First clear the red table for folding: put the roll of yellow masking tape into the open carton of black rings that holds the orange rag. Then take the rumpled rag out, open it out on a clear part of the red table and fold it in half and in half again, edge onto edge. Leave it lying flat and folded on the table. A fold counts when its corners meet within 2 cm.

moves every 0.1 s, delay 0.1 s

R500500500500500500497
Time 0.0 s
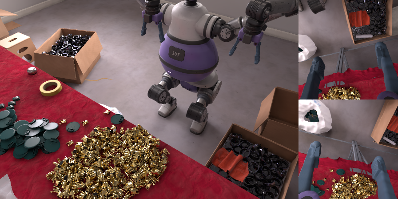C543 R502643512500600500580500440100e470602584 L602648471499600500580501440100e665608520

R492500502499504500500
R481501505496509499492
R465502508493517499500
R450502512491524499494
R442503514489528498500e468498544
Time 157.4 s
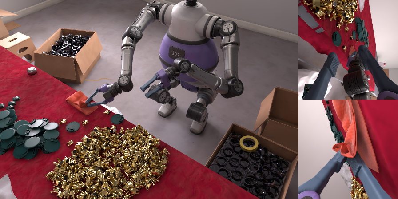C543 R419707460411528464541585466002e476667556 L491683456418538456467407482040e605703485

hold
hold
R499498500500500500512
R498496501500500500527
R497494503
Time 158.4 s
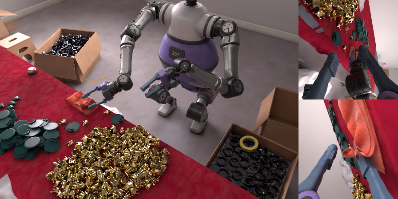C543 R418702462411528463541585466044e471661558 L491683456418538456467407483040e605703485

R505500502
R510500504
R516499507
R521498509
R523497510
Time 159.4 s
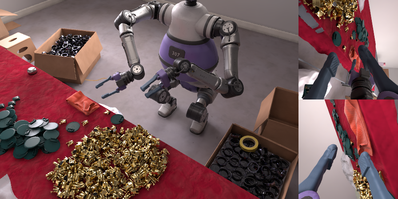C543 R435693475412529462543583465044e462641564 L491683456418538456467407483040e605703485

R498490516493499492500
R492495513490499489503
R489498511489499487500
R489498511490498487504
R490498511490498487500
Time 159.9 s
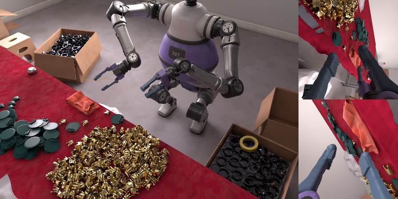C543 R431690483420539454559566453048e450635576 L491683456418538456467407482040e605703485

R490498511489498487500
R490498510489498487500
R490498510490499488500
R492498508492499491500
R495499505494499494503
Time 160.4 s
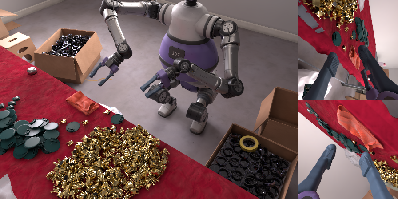C543 R426689488432546443574539445048e439635590 L491683456418538456467407483040e605703485

R498499502
R499500501500500499500
hold
R500500500
hold
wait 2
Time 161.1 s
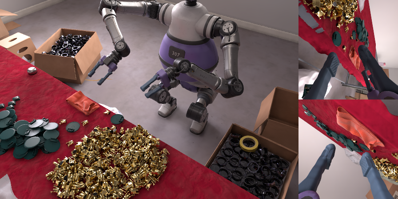C543 R426689489433547442574537444051e438636592 L491683456418538456467407482040e605703485

R497504494497497497489
R494508486493493494470
R489513476490489490500
R487516468487486487470
R485517465486486486500
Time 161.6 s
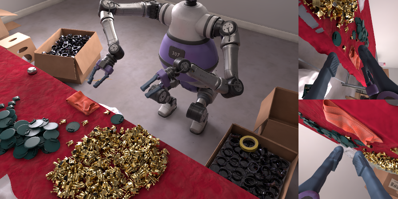C543 R422694478450546427586518453007e434644594 L491683456418538456467407482040e605703485

R486518467487487487500
R491519474491491492500
R496520481495495496500
R500517488
R504513493
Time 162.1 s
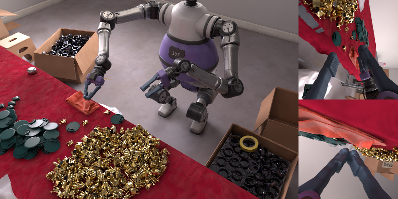C543 R417704466467541415593500464000e436657589 L491683456418538456467407482040e605703485

R507508494
R510505493
R511503492
R510503493
R508504494
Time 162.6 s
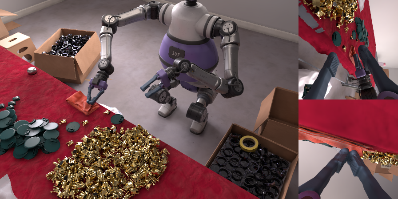C543 R422707462467541415593500464000e438660585 L491683456418538456467407482040e605703485

R507505495
R505505496
R503504498
R501503499
R500501500
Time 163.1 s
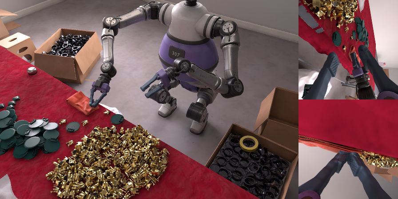C543 R424709460467541415593500464000e440662583 L491683456418538456467407483040e605703485

R501497500
R500492500
R498484499
R497477500
R499472509
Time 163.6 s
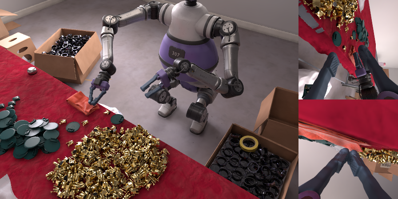C543 R424701461467541415593500464000e439657584 L491683456418538456467407482040e605703485

R502469520501501501515
R502474530503505503500
R503481535506510505539e492475520
R503488540509514507500e497474513
R502493543511517509516
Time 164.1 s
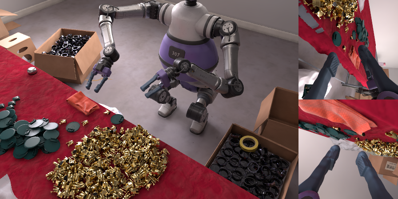C543 R425690479450545426585513450044e434644594 L491683456418538456467407483040e605703485

R502496536509515508500 L500500500
R501497525506511505500
R500499513504506502500
hold
hold
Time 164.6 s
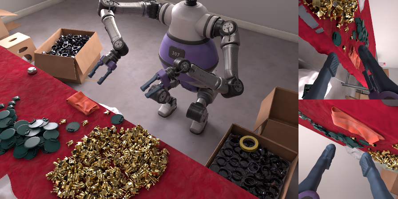C543 R426689489438547437577523440050e435639595 L491683456418538456467407482040e605703485

hold
R499503490499498499493
R497505479497496498479
R496508467495493496500
R495510458493491495483
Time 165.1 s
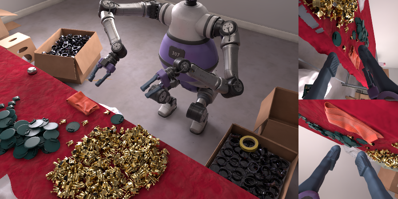C543 R425691480443547432581517444029e436642592 L491683456418538456467407482040e605703485

R495511455493490494500
R495511455493490494484
R495511455492490495500
R496512459493491495500
R495517471495494497500
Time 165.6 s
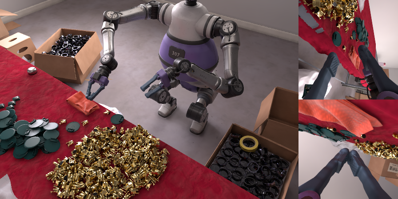C543 R422697456461542418591502458000e444654578 L491683456418538456466407482040e605703485

R495520483497497499500
R497520492
R499516497500499500500
R500513499
R500510500
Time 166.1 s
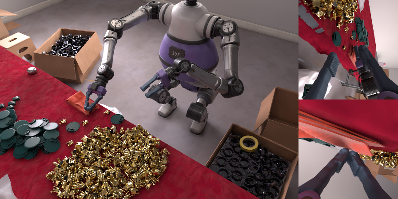C543 R421707451464541416592500461000e448662574 L491683456418538456467407483040e605703485

R500507500
R500505500
hold
R500501500
hold
R500500500
R500496500
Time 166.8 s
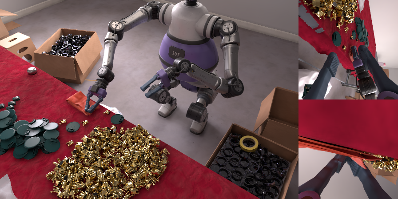C543 R421709451464541416592500461000e448664574 L491683456418538456467407483040e605703485

R501491501
R505484504
R511481509
R519486515
R523495519
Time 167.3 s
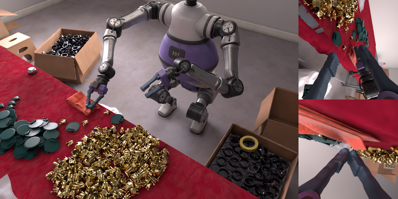C543 R426702455464541416592500461000e443658579 L491683456418538456467407483040e605703485

R519504516
R513510512
R508515506
R503515502
R501512500
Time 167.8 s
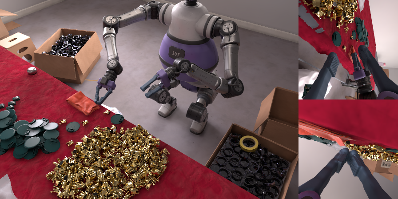C543 R432707460464541416592500461000e440662583 L491683456418538456467407482040e605703485

R501509499
R501506499
R500503500
hold
R500501500
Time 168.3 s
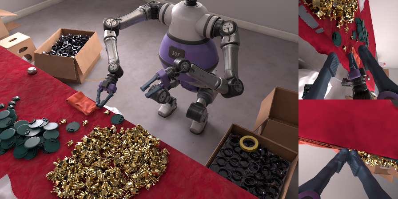C543 R433710460464540416592500461000e440664582 L491683456418538456467407483040e605703485

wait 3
R500501500
R500502500
hold
hold
R500501500
R500499500
R500495500
R500488500e499488501
R500482502500501500515
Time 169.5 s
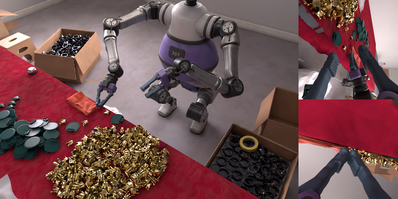C543 R433707460464541416592500461000e440661582 L491683456418538456467407482040e605703485

R499478513502503501500
R497476525504505501539
R497474535505507502500
R497475540506509503514
R497479535505508502500
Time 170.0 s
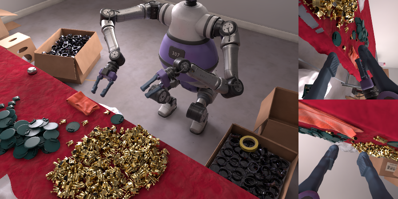C543 R431694475454545423587506451050e435649592 L491683456418538456467407483040e605703485

R498485525504506502500
R499493513
R500498504501501500500
hold
R500500499
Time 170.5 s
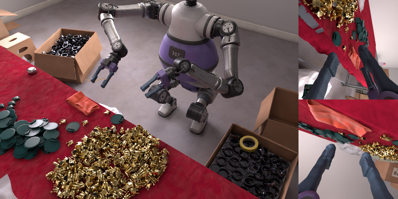C543 R431690482450547428584509447050e433645596 L491683456418538456467407482040e605703485

R500501498500500500494
R498505493500501499500
R495510485500503498480
R493518476499505497500
R491523469499506496490
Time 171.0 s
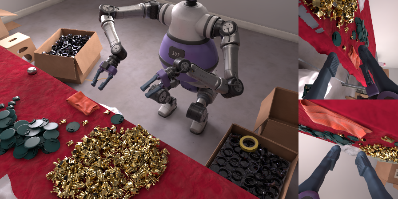C543 R429695475448548430582506443030e436649589 L491683456418538456467407483040e605703485

R491524471499505496500
R494522477499504497500
R496520486
R498518493500501500500
R498514498
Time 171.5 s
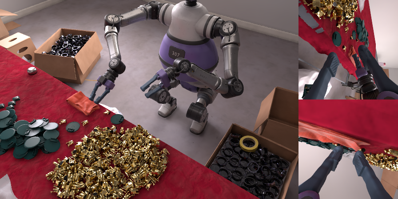C543 R426707464445550433578503438022e444657578 L491683456418538456467407482040e605703485

R500510499
R500507499
R500505500
R500505500
hold
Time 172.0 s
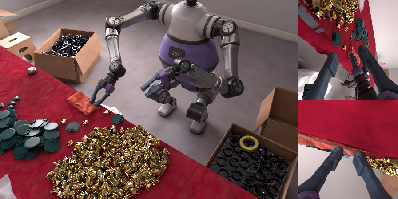C543 R425709464445549433578502438021e444659577 L491682456418538456467407483040e605703485

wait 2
R500504500501499500497
R500503500502499501495
R500503500502499501495
R499503501501500501492
hold
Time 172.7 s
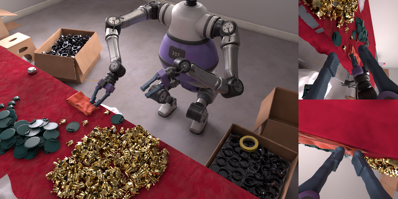C543 R426709464446550432579504439017e444659577 L491683456418538456467407483040e605703485

R497503502501500500500
R497503502
hold
R498503502
hold
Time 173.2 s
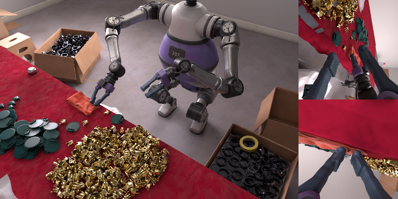C543 R425709465446550432579504439013e444659578 L491682456418538456467407483040e605703485

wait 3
R499501501
R499499501500500500503
R500494501
R501488501501500500512
R502481504
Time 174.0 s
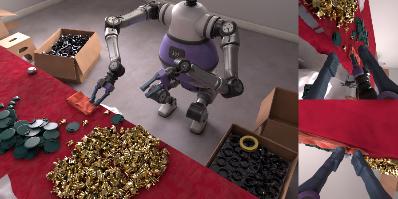C543 R425707465446550433579505439025e443657579 L491683456418538456467407482040e605703485

R504477510500498501518
R507475521500496503500
R510475529500494504511
R509480526500495503500
R507487518500496502500
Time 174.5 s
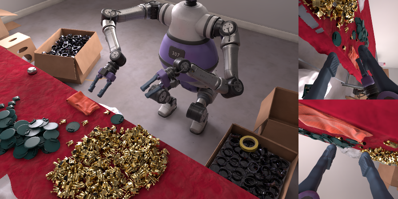C543 R429694476448547429583508445050e436648590 L491682456418538456467407483040e605703485

R504494509
hold
hold
hold
hold
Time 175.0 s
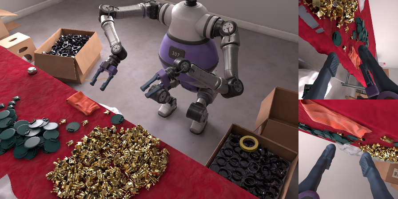C543 R430692479449547428584509447050e434647593 L491683456418538456467407482040e605703485

hold
hold
hold
hold
hold
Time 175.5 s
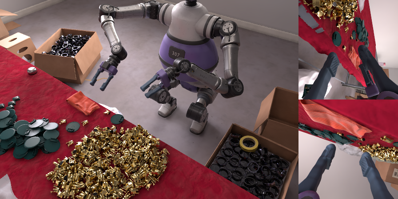C543 R430692479449547428584509447050e434647593 L491683456418538456467407483040e605703485

done
